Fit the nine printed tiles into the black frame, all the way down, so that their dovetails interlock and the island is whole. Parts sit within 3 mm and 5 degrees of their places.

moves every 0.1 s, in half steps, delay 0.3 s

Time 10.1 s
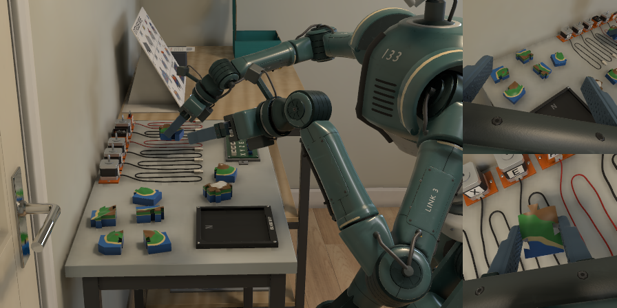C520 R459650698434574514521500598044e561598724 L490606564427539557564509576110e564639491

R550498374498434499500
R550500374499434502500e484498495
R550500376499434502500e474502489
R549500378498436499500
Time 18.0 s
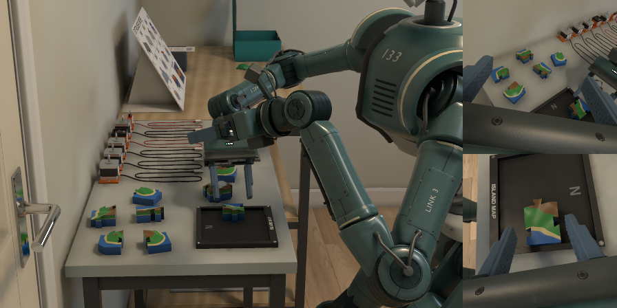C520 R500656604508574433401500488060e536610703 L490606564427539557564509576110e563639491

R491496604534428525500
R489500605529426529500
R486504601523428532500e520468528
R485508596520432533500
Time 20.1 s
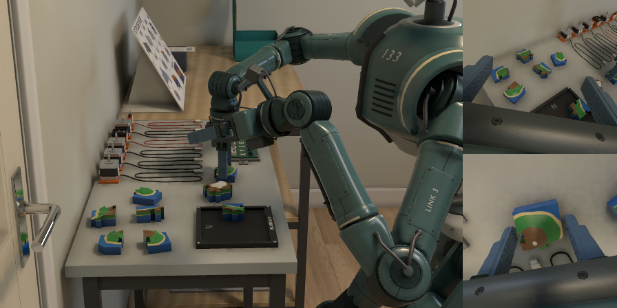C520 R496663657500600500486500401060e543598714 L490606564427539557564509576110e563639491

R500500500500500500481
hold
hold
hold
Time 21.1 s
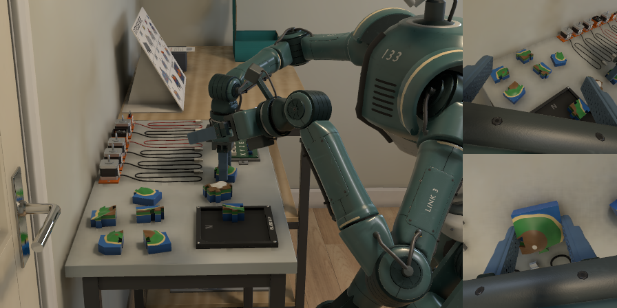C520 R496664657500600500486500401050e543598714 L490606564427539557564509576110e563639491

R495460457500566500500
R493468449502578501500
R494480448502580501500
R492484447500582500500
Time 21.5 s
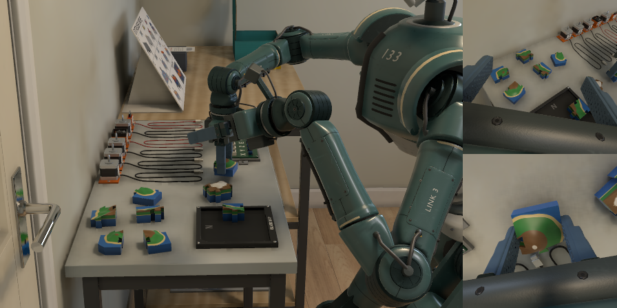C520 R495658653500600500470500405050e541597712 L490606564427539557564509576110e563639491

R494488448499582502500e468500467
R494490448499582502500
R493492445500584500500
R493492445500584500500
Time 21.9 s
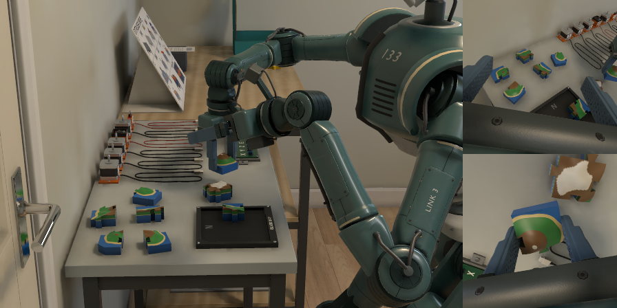C520 R494652643500600500423500437050e534598706 L490606564427539557564509576110e563639491

R494494448500582500500
R494496448499582502500
R492498447501584503500
R493498445502584501500
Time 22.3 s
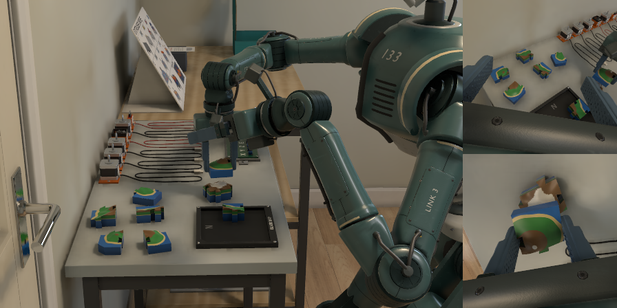C520 R493651631500600500400500491050e527598697 L490606564427539557564509576110e563639491

R495500446500582500500
R494502448499582502500
R494504448499584502500
R494504448500584500500
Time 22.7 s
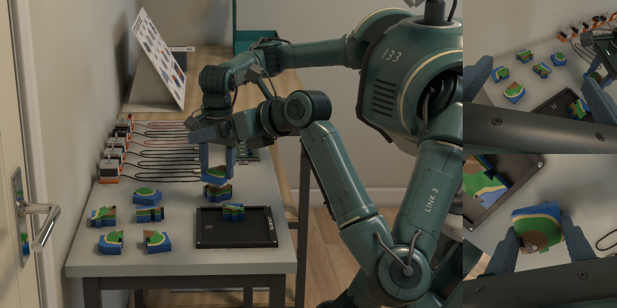C520 R492650620500600500413500549050e522601688 L490606564427539557564509576110e563639492

R494508448500580500500
R494510452500572500500
R495512465499554502500
R500512481499530502500
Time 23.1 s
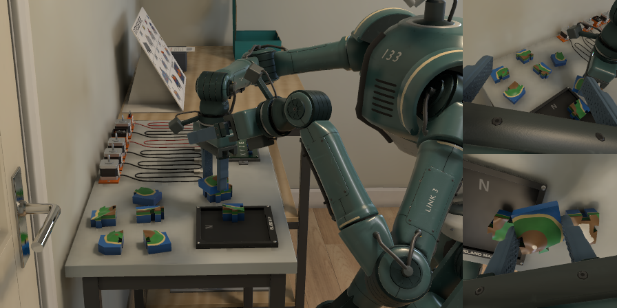C520 R490651609500600500455500590050e518603678 L490606564427539557564509576110e563639492

R500508493500514500500
hold
hold
hold
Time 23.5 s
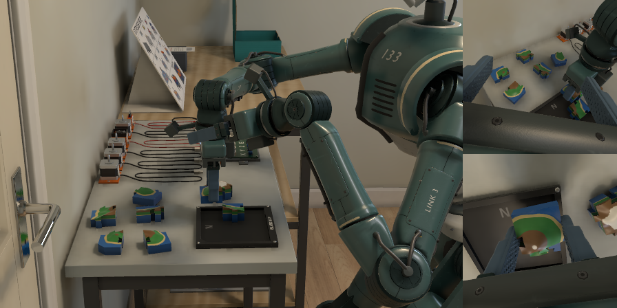C520 R490653601500600500493500600050e517606671 L490606564427539557564509576110e563639491

R500500500
R502502501499502502500
R503506499499504502500
R502510501
R500512500
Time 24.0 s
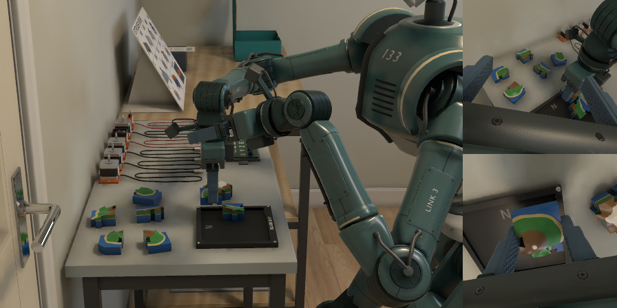C520 R490653601500600500495500600050e517606670 L490606564427539557564509576110e563639491

R500512500
R500512500
R500512500
R500512500
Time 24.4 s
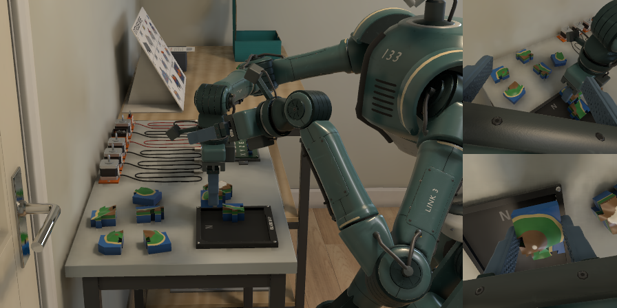C520 R490655601499600499497501600050e517607671 L490606564427539557564509576110e563639491

R500512500
R500512500
R500512500
R500510500
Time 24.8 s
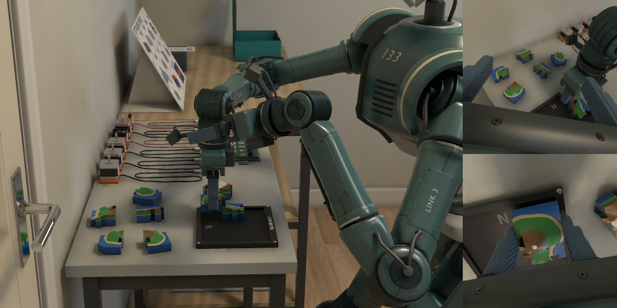C520 R490658601500600500497500600050e517608671 L490606564427539557564509576110e563639491

R500510500
R500512500
R500512500
R499512502
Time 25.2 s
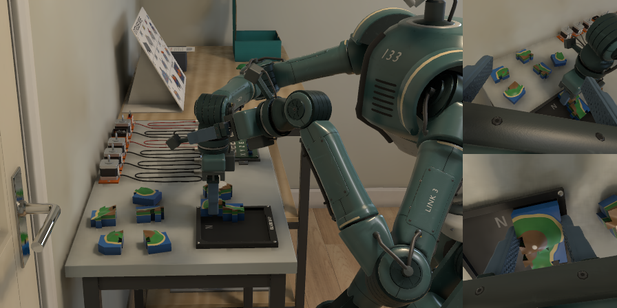C520 R490660601499600499497501600050e518609671 L490606564427539557564509576110e563639491

hold
R499504502
hold
hold
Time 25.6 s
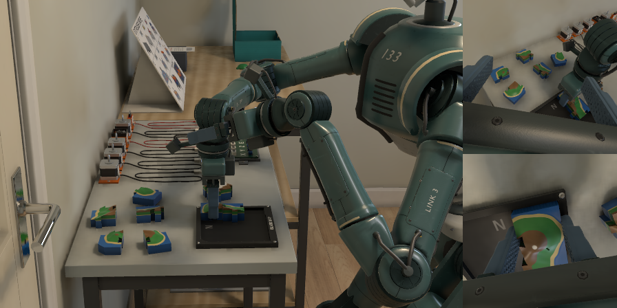C520 R490663601500600499497501600050e518610671 L490606564427539557564509576110e563639491

R500502500500500500510
R500502500500500500508
hold
hold
R500496500 L500500496
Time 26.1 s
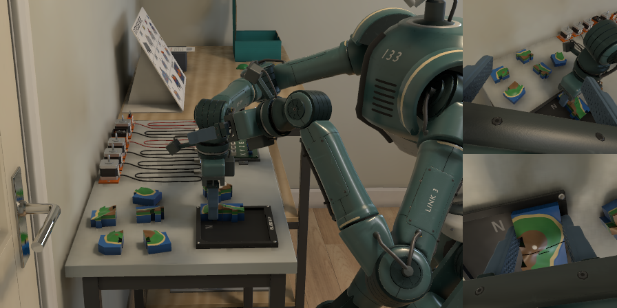C520 R490663601500600499497501600055e518610671 L490606564427539557564509576110e563639491

R500490500 L501500479
R496478500 L501500456
R487462499500500504500 L502502429
R467452497500500512510 L502502410
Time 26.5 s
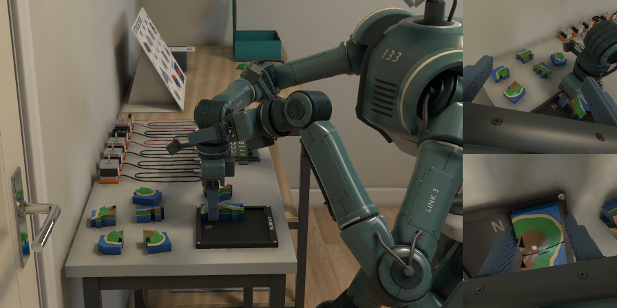C520 R490663601500600499497501600058e518610671 L490606563427539557564509576110e564639491

R434456493500498523500 L504502403
R403468491499496532500 L503502409
R383478489498496538500 L502502429498500499500
R373484487498496543500 L501502452
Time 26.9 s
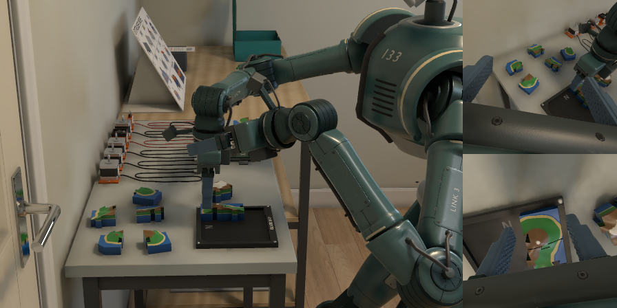C520 R485655601494600499497501600068e517607671 L491606547427538557564509576110e574636483

R373490487498494546500 L500500477
R373494487498494546500 L500500493500500500500
R377498487498494543500
R389502487495496539500
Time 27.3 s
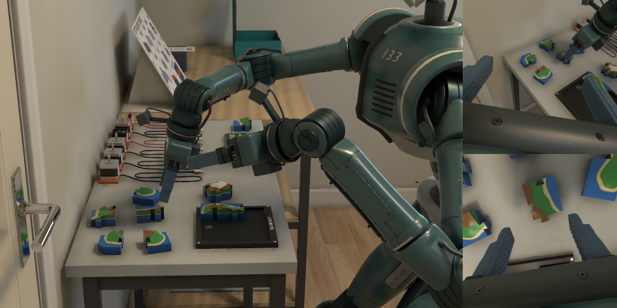C520 R460650599467594498494501600068e515602666 L492606534427539557564509576110e584633478

R411510489497496533500
R432514492498496527500
R459514494499498518500
R481514496
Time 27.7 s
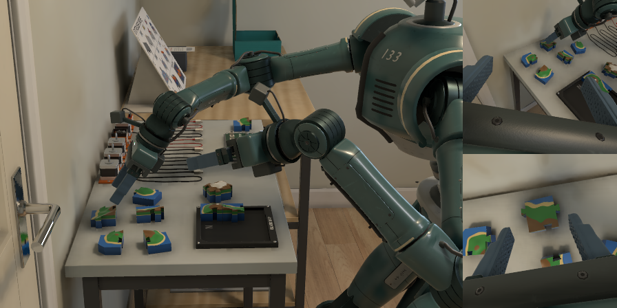C520 R438650596444583495491500600068e514602659 L492606533427539557564509576110e585633478

hold
hold
R500500500
hold
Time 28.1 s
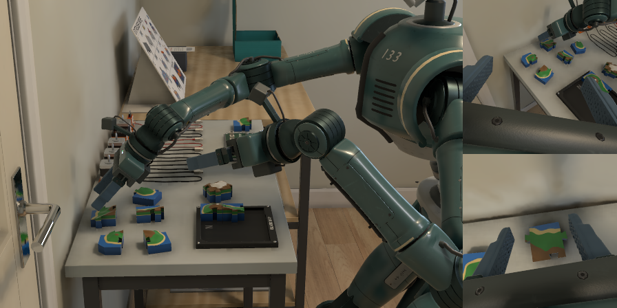C520 R429653595434575494490500599068e514604655 L492606534427539557564509576110e585633478

R499504502
R501514503
R501526503499502502500
R501536503
R501540498
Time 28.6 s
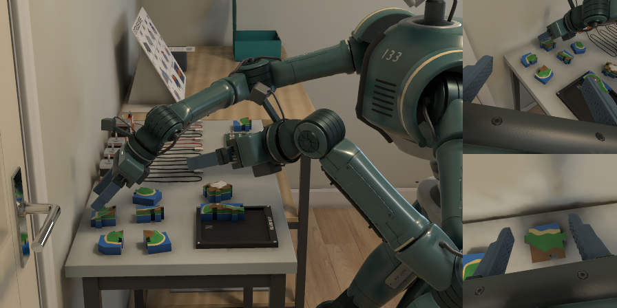C520 R428653595434575493490500599068e514605655 L492606534427539557564509576110e585633478

R501530498
R500518500
hold
hold
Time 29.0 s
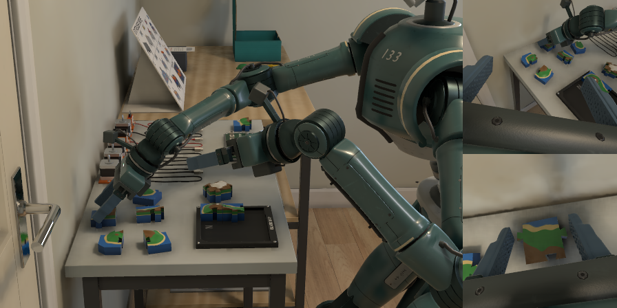C520 R428661596433574494491500600068e515608654 L492606534427539557564509576110e585633478

R500500500500500500481
hold
hold
hold
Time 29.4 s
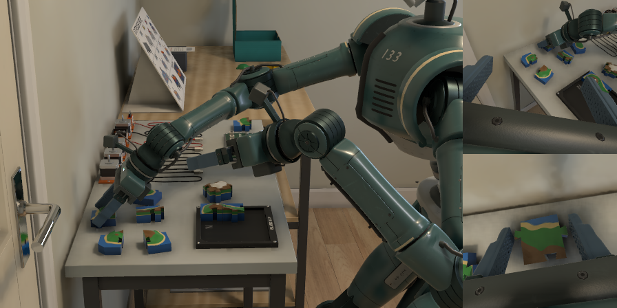C520 R428662596433574494491500600067e515609653 L492606534427539557564509576110e585633478

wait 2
R500492500
R501482498500498500500
R509462496500492500500
R524450491500484500500e494472538
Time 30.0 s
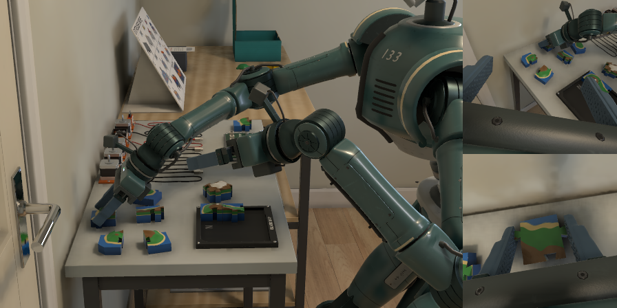C520 R429662596433574494491500600058e515609653 L492606534427539557564509576110e585633478

R557452478500464500500
R591466468501446498500 L500500500
R611480461499432497500
R619488457499426497500
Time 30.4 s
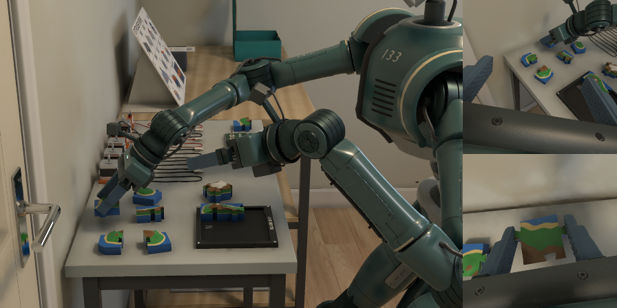C520 R432654594434574488482500598058e515606658 L492606534427539557564509576110e585633478

R627496455498424499500
R628500457498424499500
R631504459498422499500e511486537
R628506460500424500500e507490523
